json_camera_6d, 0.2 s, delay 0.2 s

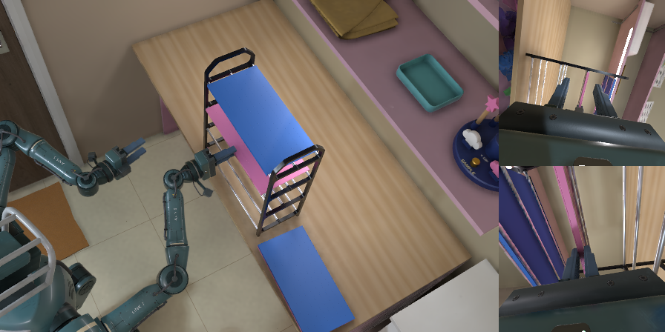R -55 -46 1679, 86 -44 24, -2 46 89, 10. L -348 -62 1693, 69 -57 45, 12 -52 -85, 45. Base. Camera 1728, 8 -49 -87
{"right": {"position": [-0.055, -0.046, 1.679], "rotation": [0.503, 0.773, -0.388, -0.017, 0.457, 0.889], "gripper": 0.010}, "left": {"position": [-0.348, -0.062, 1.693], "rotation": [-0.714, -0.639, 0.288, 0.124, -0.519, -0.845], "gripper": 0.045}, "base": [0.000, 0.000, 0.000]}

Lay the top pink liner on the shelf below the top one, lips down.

{"right": {"position": [-0.053, -0.047, 1.679], "rotation": [0.508, 0.770, -0.387, -0.055, 0.477, 0.877], "gripper": 0.000}, "left": {"position": [-0.348, -0.062, 1.693], "rotation": [-0.714, -0.639, 0.288, 0.124, -0.520, -0.845], "gripper": 0.045}, "base": [0.000, 0.000, 0.000]}
